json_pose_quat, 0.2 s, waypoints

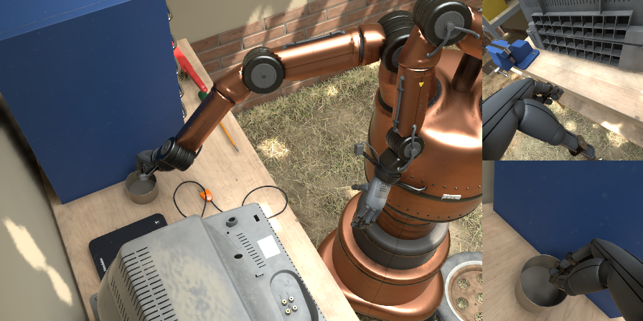R 342 -753 87, 26 -19 -95, -59 -81 0, 0, tips 13 34 104, 20 41 105, 5 43 105, -8 35 51. L 290 -171 166, -7 -45 -89, -94 -27 21, 81, tips 13 10 103, 18 -89 104, 3 -89 105, -11 -90 102. Camera 1044 -200 1384, -53 -20 -82, -33 94 -1
{"right": {"position": [0.342, -0.753, 0.087], "rotation": [0.052, 0.938, -0.306, 0.156], "gripper": 0.000, "thumb": [0.013, 0.034, 0.104], "index": [0.020, 0.041, 0.105], "middle": [0.005, 0.043, 0.105], "ring": [-0.008, 0.035, 0.051]}, "left": {"position": [0.290, -0.171, 0.166], "rotation": [0.209, 0.789, -0.568, 0.107], "gripper": 0.081, "thumb": [0.013, 0.010, 0.103], "index": [0.018, -0.089, 0.104], "middle": [0.003, -0.089, 0.105], "ring": [-0.011, -0.090, 0.102]}}

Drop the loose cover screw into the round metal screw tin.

{"right": {"position": [0.342, -0.755, 0.081], "thumb": [0.013, 0.036, 0.103], "index": [0.019, 0.040, 0.104], "middle": [0.005, 0.042, 0.105]}}
